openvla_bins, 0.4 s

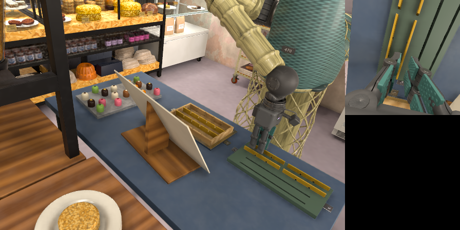R 288 96 867, -10 83 55, -70 33 -63, 18. Camera 586, 10 -84 -54

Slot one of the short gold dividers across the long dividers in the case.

129 131 129 128 128 128 41
